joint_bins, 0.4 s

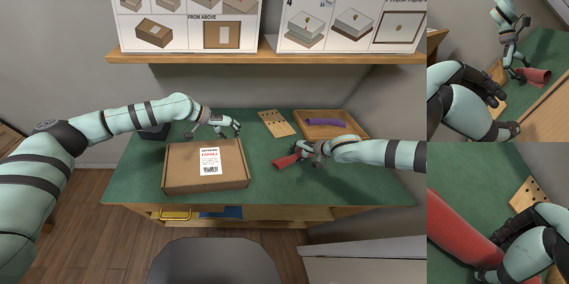R joints 78 88 -103 109 53 -20 56, 488 -351 20, 2 1 -100, 94 35 2, 23, tips 13 15 105, 17 51 106, 4 52 105. L joints 79 41 -69 91 126 -40 -33, 495 -62 144, 2 -39 -92, -3 92 -39, 29, tips 12 -19 104, 18 -60 105, 3 -60 105. Torso joints 223. Base. Head 0 43. Camera 153 -1 540, 62 0 -78, 0 -100 0

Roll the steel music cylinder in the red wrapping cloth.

128 128 128 128 128 128 128 27 128 128 128 128 128 128 128 128 128 128 128 128 128 128 128 128 91 128 128 128 128 128 128 128 128 128 128 128 128 128 128 128
